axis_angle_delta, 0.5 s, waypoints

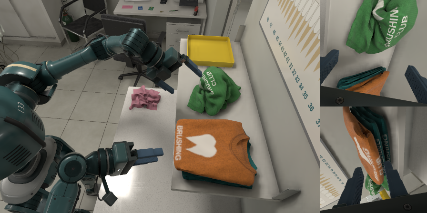R 562 -69 1313, 89 33 -33, -35 0 -94, 35. L 641 177 1359, 71 1 -70, 70 -2 71, 110. Base. Camera 588 -291 1813, -4 62 -78, 100 6 0

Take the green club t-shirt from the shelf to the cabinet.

right position: 0.0 0.1 0.0; rotation: -0.75 -0.66 0.06 0.1
left position: 0.0 0.1 0.0; rotation: -0.99 -0.13 -0.09 0.1
base: 0.0 6.4 0.0
